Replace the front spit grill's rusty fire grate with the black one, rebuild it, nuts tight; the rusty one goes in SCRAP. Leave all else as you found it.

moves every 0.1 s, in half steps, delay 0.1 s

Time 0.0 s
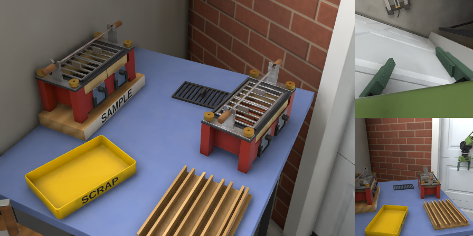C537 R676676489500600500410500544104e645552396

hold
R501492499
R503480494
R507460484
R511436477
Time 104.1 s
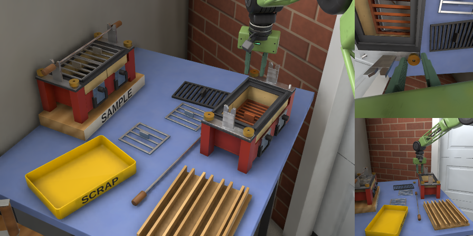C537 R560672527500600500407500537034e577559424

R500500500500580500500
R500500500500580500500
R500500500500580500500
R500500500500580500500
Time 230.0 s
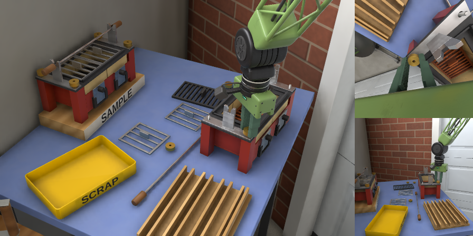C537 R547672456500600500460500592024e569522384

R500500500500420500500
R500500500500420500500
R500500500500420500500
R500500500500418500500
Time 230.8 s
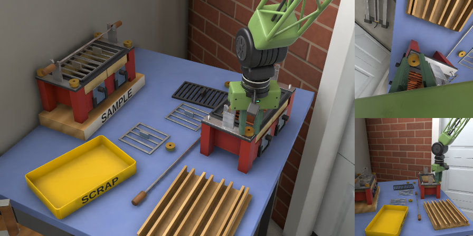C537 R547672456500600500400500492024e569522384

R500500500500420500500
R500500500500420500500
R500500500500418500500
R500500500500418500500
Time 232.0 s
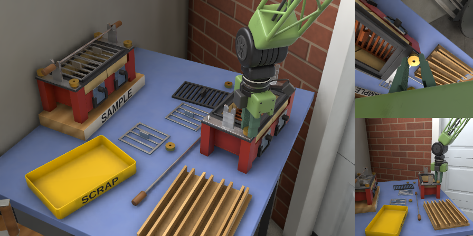C537 R547672456500600500542500409024e569522384

R500500500500420500500
R500500500500420500500
R500500500500420500500
R500500500500420500500
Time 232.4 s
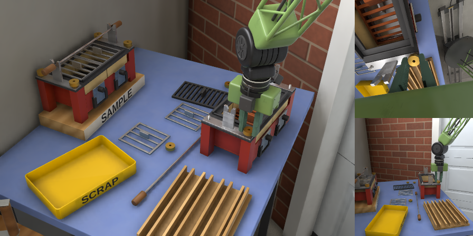C537 R547672456500600500587500451024e569522384

R500500500500420500500
R500500500500424500500
R500500500500454500500
R500500500500484500500
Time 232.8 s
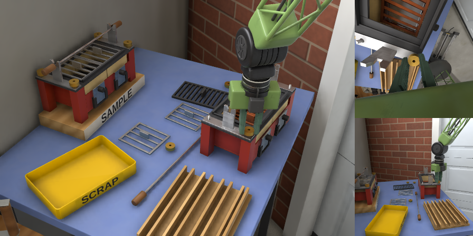C537 R547672456500600500600500505024e569522384

hold
hold
R500500500500500500510
R500500500500500500509
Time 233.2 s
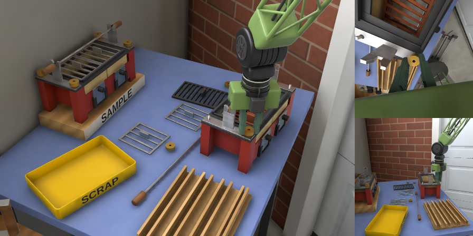C537 R547672456500600500600500508024e569522384

hold
hold
R500500500500506500500
R500500500500536500500
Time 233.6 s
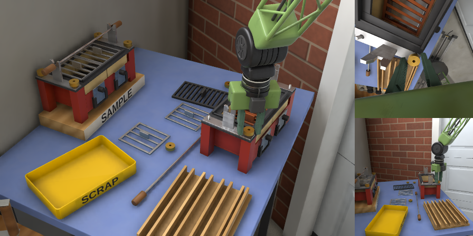C537 R547672456500600500600500508034e569522384

R500500500500566500500
R500500500500578500500
R500500500500580500500
R500500500500580500500
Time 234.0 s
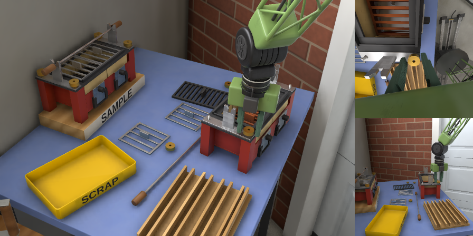C537 R547672456500600500592500460034e569522384

R500500500500580500500
R500500500500580500500
R500500500500580500500
R500500500500580500500
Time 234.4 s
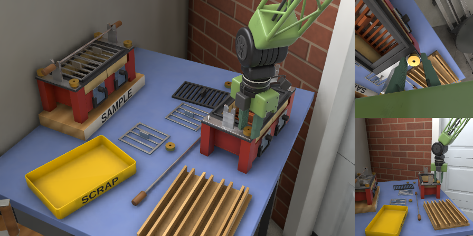C537 R547672456500600500552500415034e569522384

R500500500499580499500
R500500500499582499500
R500500500500582500500
R500500500500580500500
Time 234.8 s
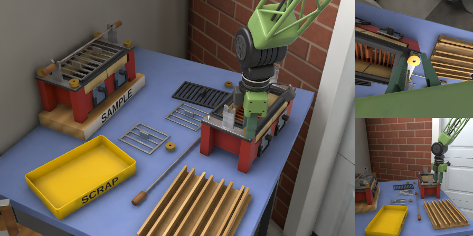C537 R547672456500600500492500400034e569522384

R500500500500580500500
R500500500500580500500
R501500499500580500500
R500500500500580500500
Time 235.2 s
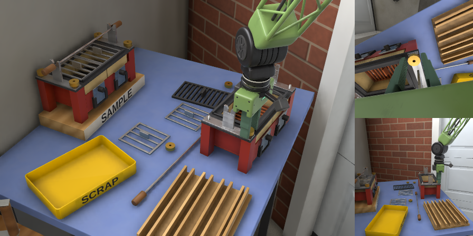C537 R547672456500600500436500423034e569522384

R500500500500580500500
R500500500500580500500
R500500500500580500500
R500500500500582500500
